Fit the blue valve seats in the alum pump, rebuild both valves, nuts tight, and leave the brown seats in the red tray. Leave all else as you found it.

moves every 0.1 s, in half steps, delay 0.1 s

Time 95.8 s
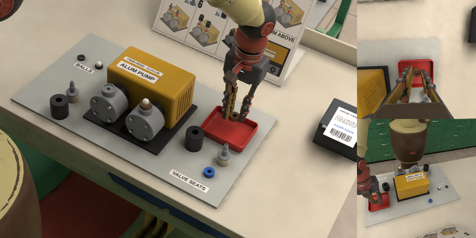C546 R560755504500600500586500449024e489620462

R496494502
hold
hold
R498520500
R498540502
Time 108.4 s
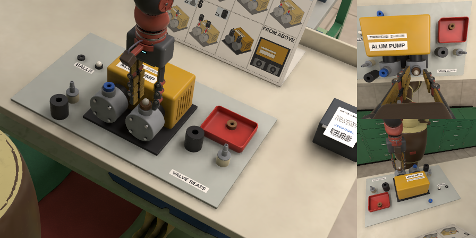C546 R505736491500600500586500449038e452586450

R498498498500500500470
hold
hold
R498496500
hold
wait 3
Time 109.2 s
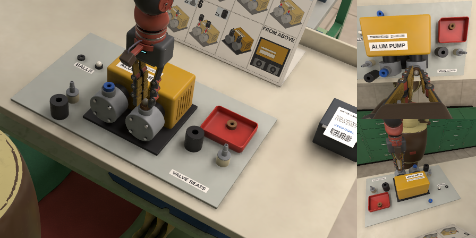C546 R504736491500600500586500449014e452586450

hold
hold
hold
hold
R496484502
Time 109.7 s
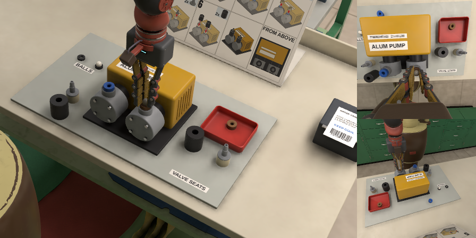C546 R504736491500600500586500449013e452586450

R493462507
R480456526
R461474557
R447494580500500500500
R440504593
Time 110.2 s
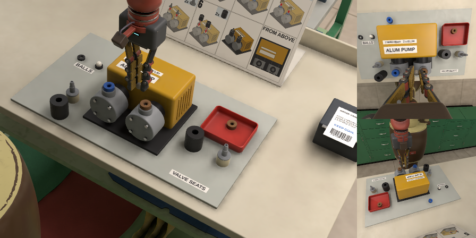C546 R497730502500600499586499449013e446584453

R437508597
R438508595
R436508593
R438508593
R440514593
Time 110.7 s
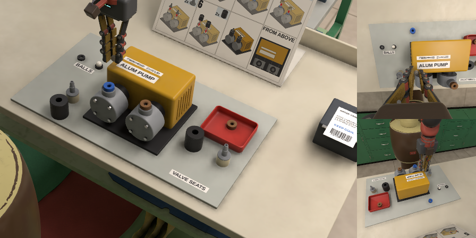C546 R482732525500600499586499449013e442587464

R442524591
R442536587
R445546584
R447552580
R449554578
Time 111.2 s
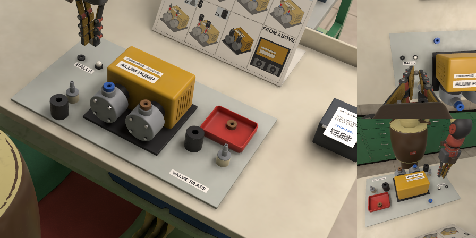C546 R465743552500600499586499449013e437599484

R458548565
R472540542
R488530519
R498518504
R500508498
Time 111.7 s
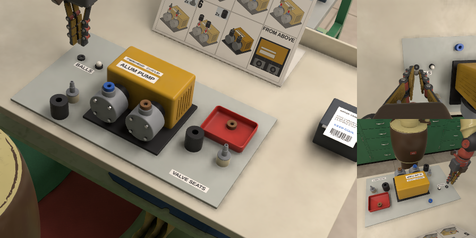C546 R458754562500600500586500449013e435608493

R500502498
R500500498
hold
hold
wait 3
R502496496
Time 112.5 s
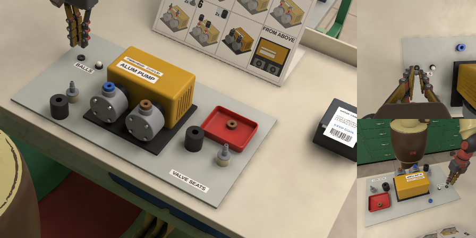C546 R458754562500600500586500449013e435609494

hold
R502496496
hold
hold
R500520496
R501542494
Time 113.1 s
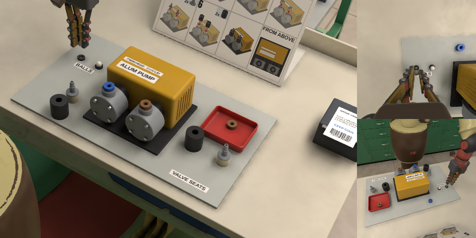C546 R459754562500600500586500449013e435609494

R501546494
R500530498
R498516496
R498506496
hold
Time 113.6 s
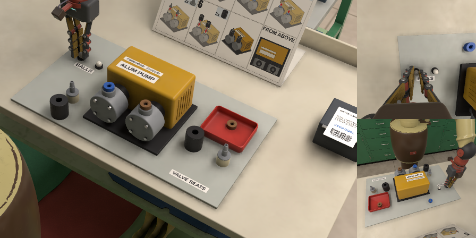C546 R459764562500600500586500449013e437615497

hold
R502496498500500500515
hold
hold
hold
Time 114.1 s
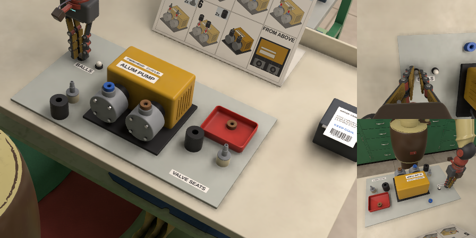C546 R459764562500600500586500449013e437615497

hold
hold
hold
hold
hold
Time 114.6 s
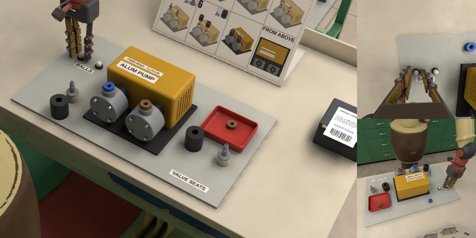C546 R459764562500600500586500449028e437615497

hold
R500470496500500500510
R505442490
R521422470
R535422443
R544420430
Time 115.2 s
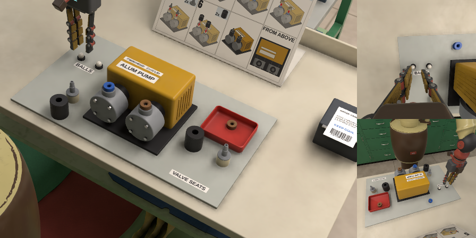C546 R461753558500600500586500449029e436608492

R544420428
R544424430
R544434430
R549456422
R556478410
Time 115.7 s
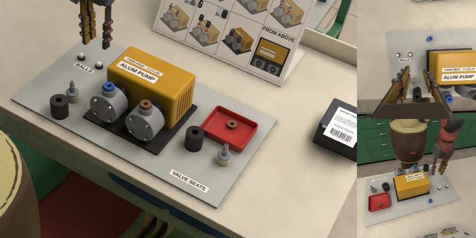C546 R473734539500600501586500449039e438592474

R563490403
R565490401
R563488401
R561488399
R563488399
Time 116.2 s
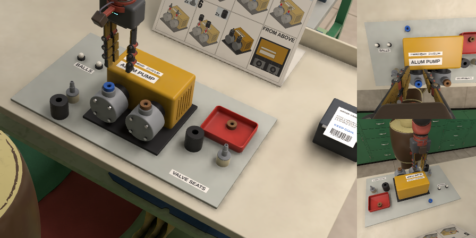C546 R491731511500600501586501449039e444585457

R563492403
R556502412
R544514428
R526526454
R510532481
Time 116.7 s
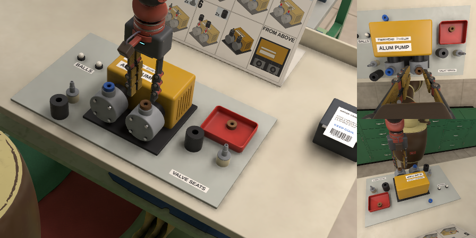C546 R504733491499600501586501449039e450585449

R500526496
R498512500
R498502498
R498500498
hold
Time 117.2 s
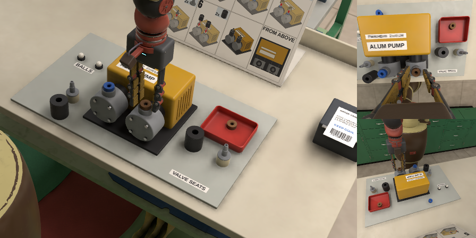C546 R505737491500600500586500449039e452587450

hold
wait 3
R496498500
hold
hold
hold
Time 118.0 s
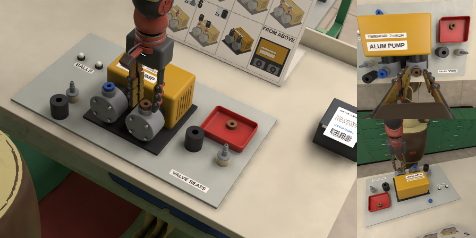C546 R504738491500600500586500449039e452587450

R498496498500500500476
hold
hold
hold
hold
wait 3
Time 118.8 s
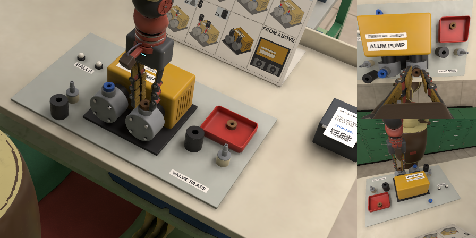C546 R504738491500600500586500449025e452587450

hold
hold
R502482500
R506458501
R524452500
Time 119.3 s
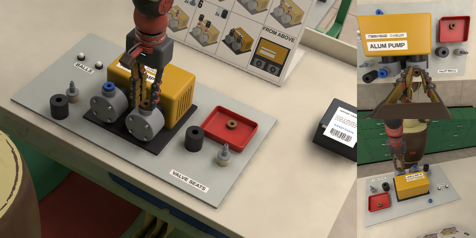C546 R505737491500600500586500449024e452587450

R556468503
R588494510
R605510513
R609518511
R602520509
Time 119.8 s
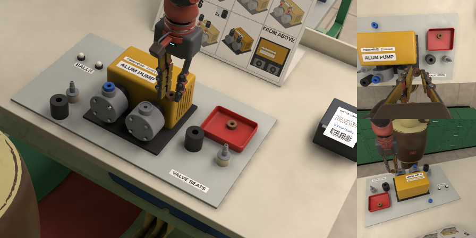C546 R525732493499600499586501449024e464592452

R592532508
R582554507
R576568508
R572570508
R556558507
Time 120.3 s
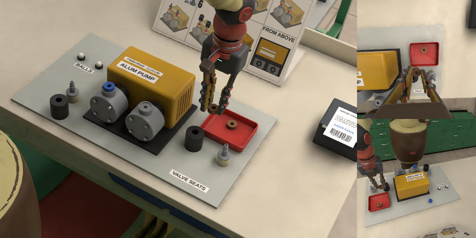C546 R547744495499600499586501449024e479606456

R530542505
R510524501502500496500
R500512500
R498502500
R498500500
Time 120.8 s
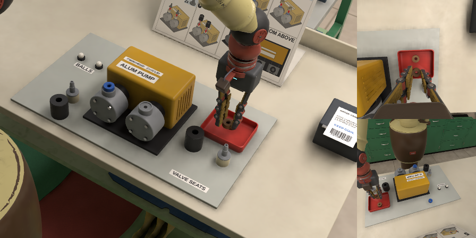C546 R555755497500600500586500449024e486616459

hold
hold
hold
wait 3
R496494500
hold
